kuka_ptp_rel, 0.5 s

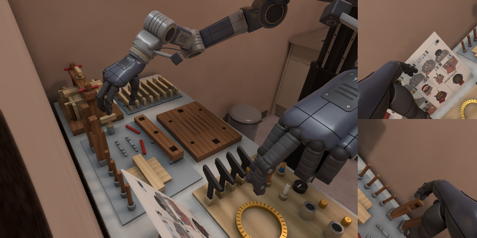R joints 16 69 -57 73 36 -69 13, 670 -50 212, 25 -9 -96, 87 46 18, 68, tips 15 5 124, 24 86 125, 6 89 125, -10 40 66, -22 39 60. L joints 68 82 -49 97 71 -96 18, 491 365 320, 0 0 -100, -100 0 0, 96, tips 15 12 123, 23 -106 124, 6 -106 125, -10 -40 67, -22 -39 60. Torso joints 586. Base. Camera 706 498 549, -29 -75 -59, -93 36 0

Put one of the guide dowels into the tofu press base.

R: PTP_REL {A1 -12.00, A2 0.28, A3 -2.00, A4 -23.34, A5 -1.47, A6 16.02, A7 -0.92}
R: GRIP(33.7)
R: SET_thumb({thumb_x -0.1, thumb_y 12.4, thumb_z 0.1})
R: SET_index({index_x 0.0, index_y -11.3, index_z 0.0})
R: SET_middle({middle_x 0.0, middle_y -13.0, middle_z 0.1})
L: PTP_REL {A1 0.06, A2 -0.01, A3 0.03, A4 0.18, A5 0.02, A6 -0.05, A7 0.09}
